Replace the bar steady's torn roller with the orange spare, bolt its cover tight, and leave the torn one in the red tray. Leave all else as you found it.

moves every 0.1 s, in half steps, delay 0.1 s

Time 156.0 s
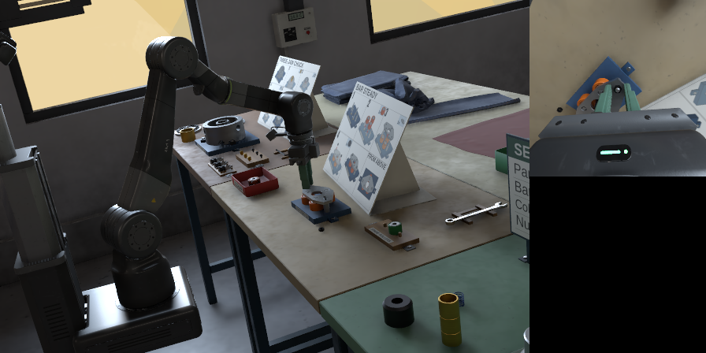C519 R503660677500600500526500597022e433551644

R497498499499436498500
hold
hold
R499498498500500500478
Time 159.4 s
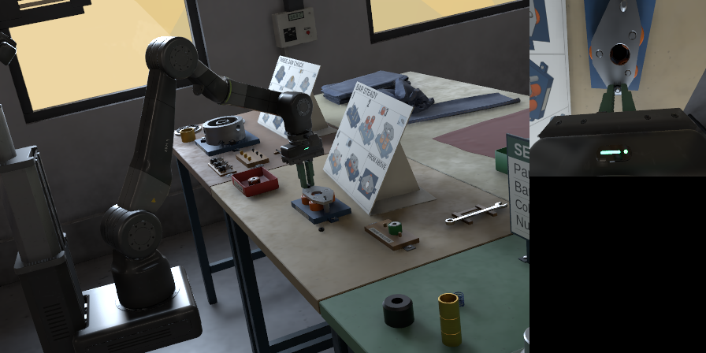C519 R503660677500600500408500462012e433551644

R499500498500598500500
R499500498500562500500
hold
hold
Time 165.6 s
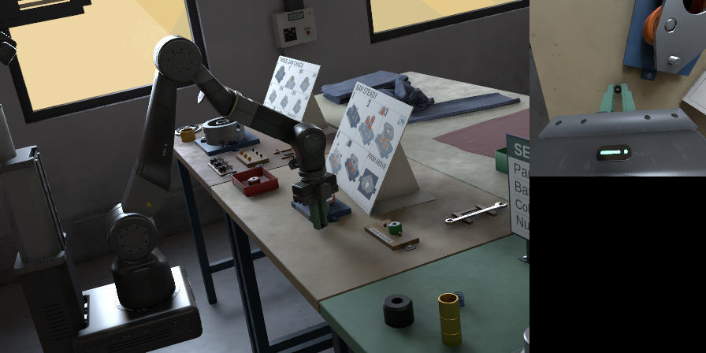C519 R507668630500600500583500557012e437548626

R504424516500488500500
R507424530500478500500
R516444555500462500500
R520472573500448500500
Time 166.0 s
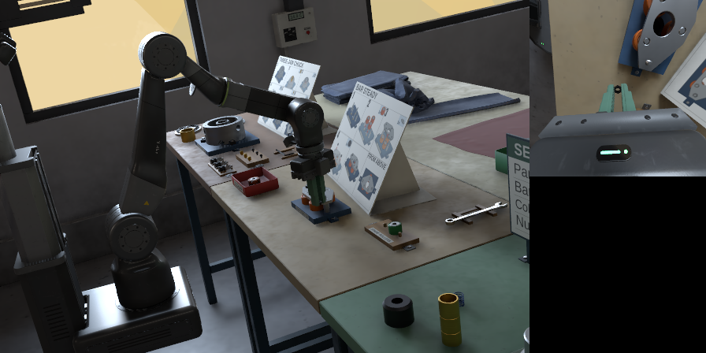C519 R508654634501600500575499566012e431545626

R520498573500448500500
R518512560500458500500
R511516537500474500500
R504518516500488500500
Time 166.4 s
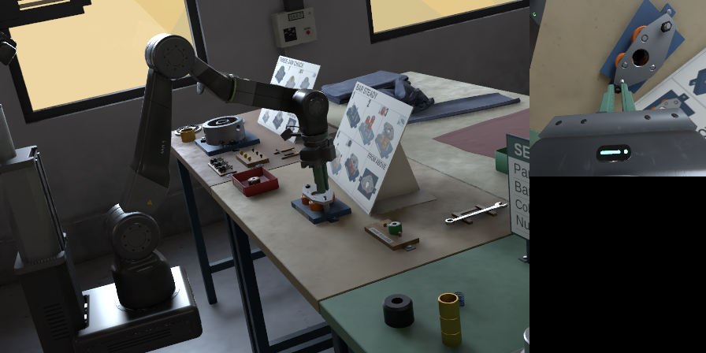C519 R513654649500600499548501588012e434548631

R499510503502496499500
hold
hold
hold
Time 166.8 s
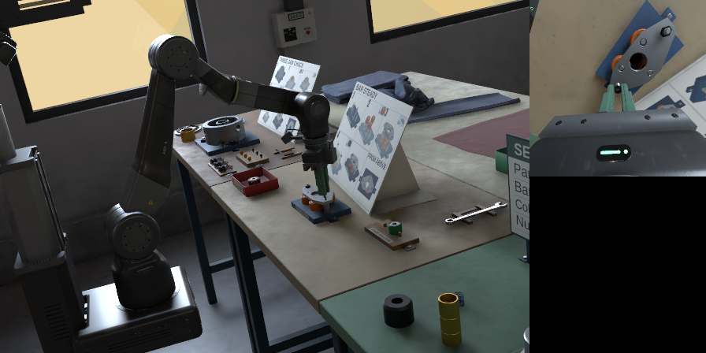C519 R513656650500600500545500589012e436549633

R500504500
R498510501
R497514499
R497512499
hold
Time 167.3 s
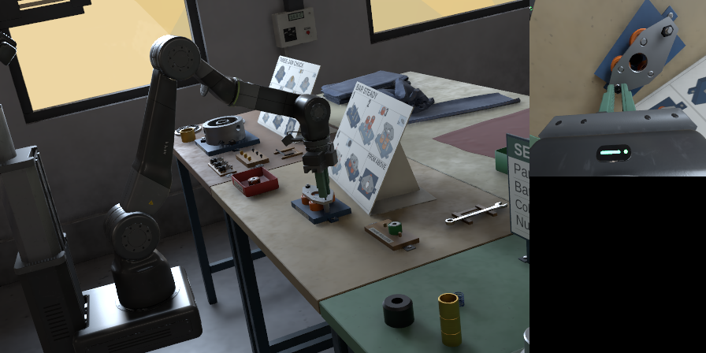C519 R513658650500600500545500589012e437549633

hold
R499500498500544500500
R499502498500590500500
R499502498500608500500
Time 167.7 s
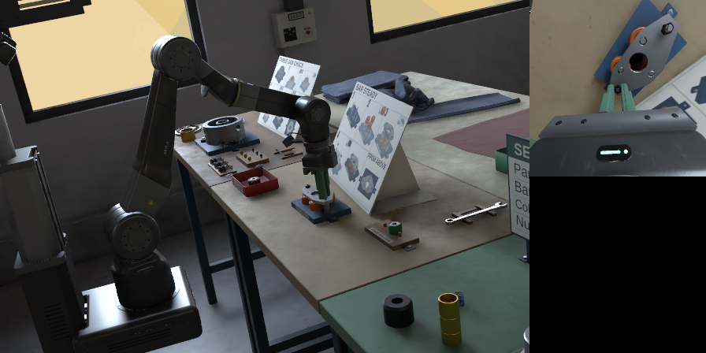C519 R513659650500600500564500577012e437550634

R499500498500608500500
R499500498500608500500
R499500498500610500500
R499500498500610500500
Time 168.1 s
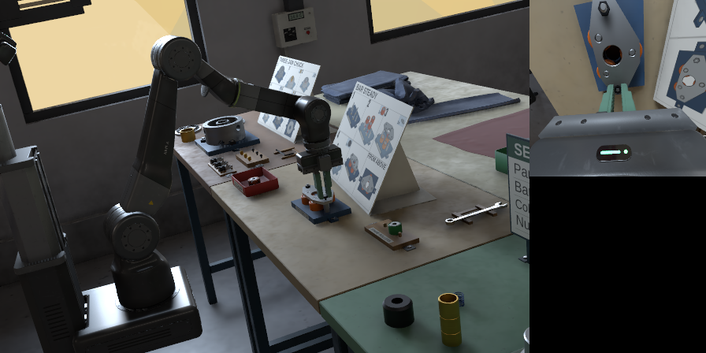C519 R513659650500600500598500517012e437550633

R499500498499608498500
R499502498499608498500
R499502498500610500500
R499500498500610500500
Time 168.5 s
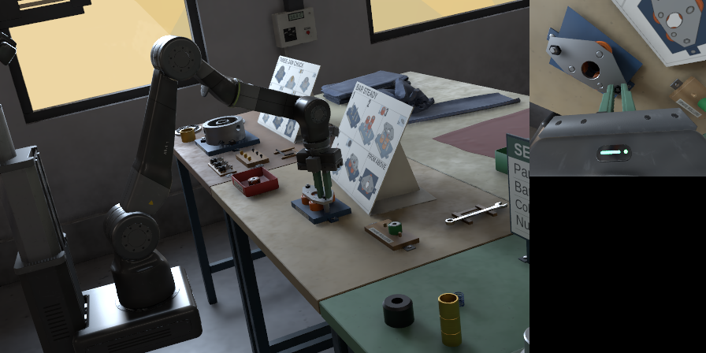C519 R513659650500600500580500440012e437549634

R499500498500608500500
R499502498500608500500
R499502498500610500500
R499500498500610500500
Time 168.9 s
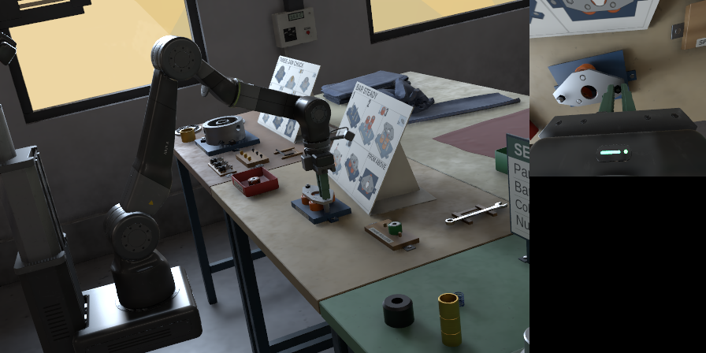C519 R513659650500600500512500401012e437550634

R499500498500608500500
R499500498500608500500
R499500498500608500500
R497500499499608498500
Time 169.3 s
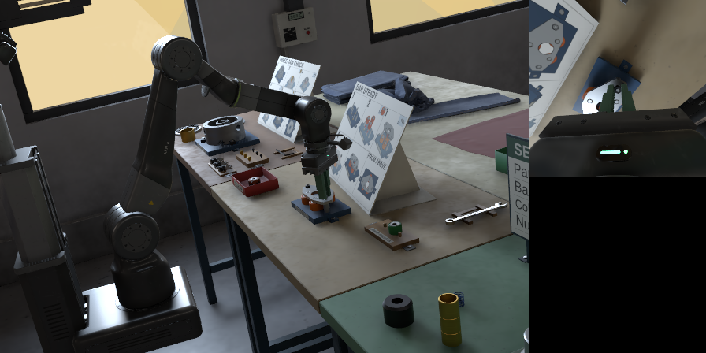C519 R513659650500600500436500423012e437550634

R497500499499610498500
R497500499500610500500
R499500498500608500500
R499500498500608500500
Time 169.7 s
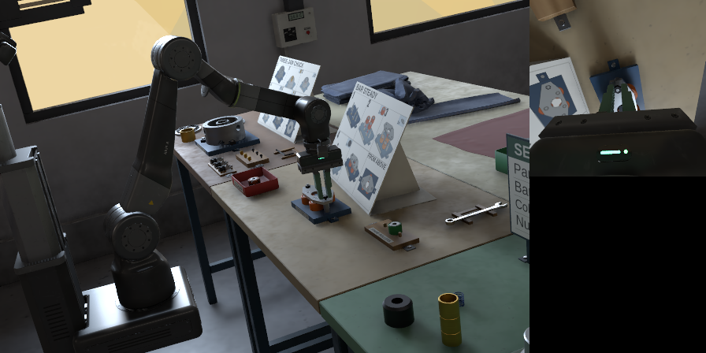C519 R513659650500600500400500493012e437550634

R499502498500602500510
R499500498500564500500
R499500498500524500500
hold
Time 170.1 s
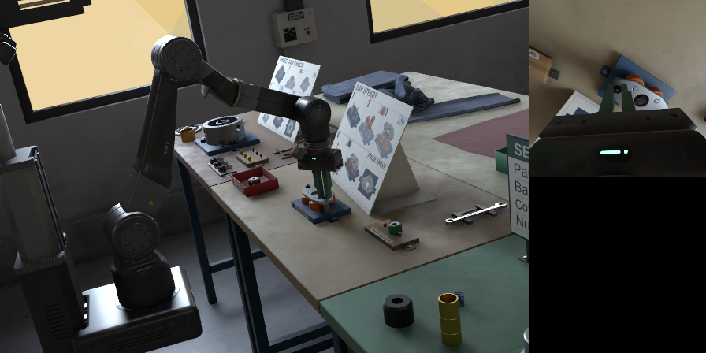C519 R513659650499600500418500557012e437550634

hold
R498500501
R498498501500492500500
R497498499500454500500
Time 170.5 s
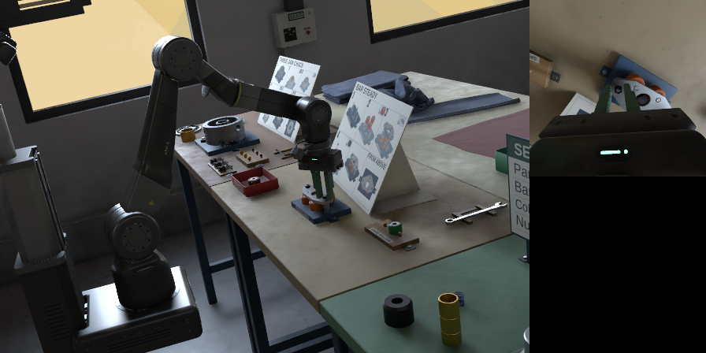C519 R513659650499600500419500559022e438550634

R497498499500414500500
R497496499502396499500
R497496499502392499500
R499498498500392500500
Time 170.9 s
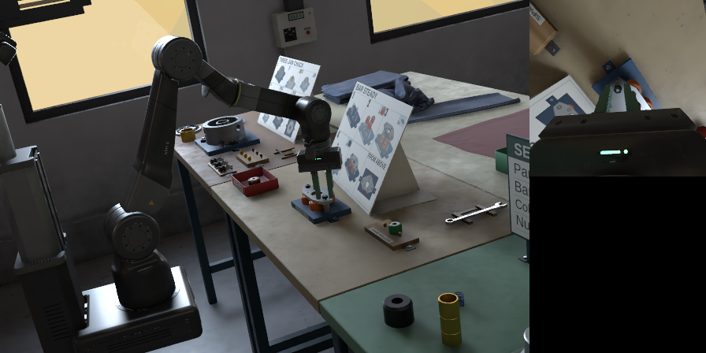C519 R513659650500600500400500500022e437550633

R500498500500392500500
R498498501500392500500
R497498499500392500500
R497498499500392500500
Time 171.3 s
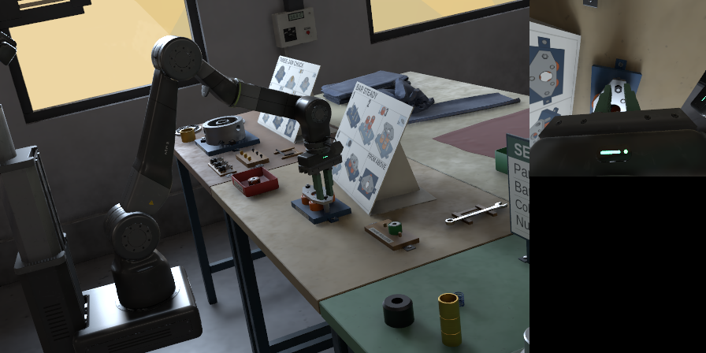C519 R513659650500600500424500435022e437550634

R499498498500392500500
R499498498500392500500
R497498499500392500500
R497500499500392500500
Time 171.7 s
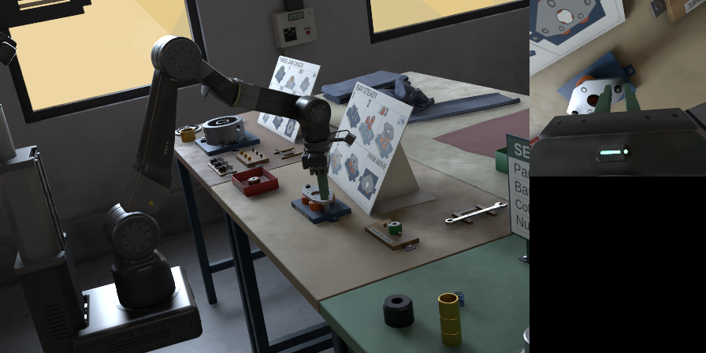C519 R513659650500600500494500400022e437550634

R497500499500392500500
R499498498500392500500
R499498498500392500500
R497498499500392500500
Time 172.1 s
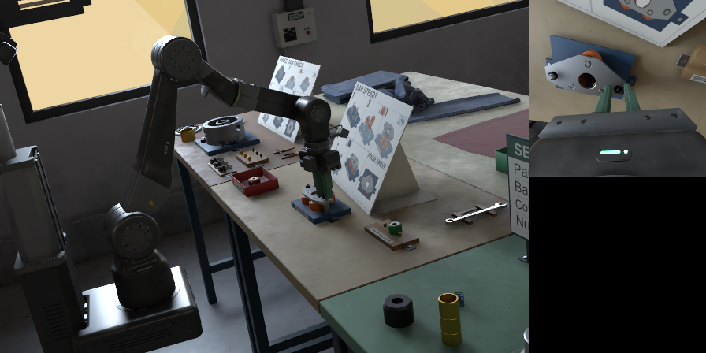C519 R513659650500600500568500426022e437550634

R497498499500392500500
R497498499500392500500
R497498499500392500500
R497500499500392500500
